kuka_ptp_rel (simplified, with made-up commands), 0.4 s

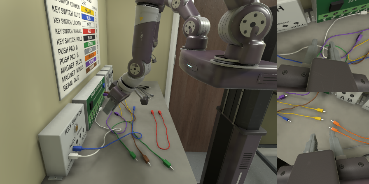R joints 53 42 16 116 -99 -36 13, 360 -368 169, 46 36 -81, 58 -82 -3, 31. L joints -8 25 58 91 -19 -29 2, 460 98 120, 51 -23 -83, -42 -91 -1, 27. Torso joints 882. Base. Camera 358 672 419, -2 -93 -36, -100 1 4

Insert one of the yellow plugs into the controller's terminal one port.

R: PTP_REL {A1 -0.07, A2 -0.01, A3 0.00, A4 0.01, A5 0.06, A6 0.03, A7 0.01}
L: PTP_REL {A1 -12.88, A2 5.49, A3 -4.95, A4 -4.14, A5 -8.60, A6 2.68, A7 4.75}
L: GRIP(29.8)
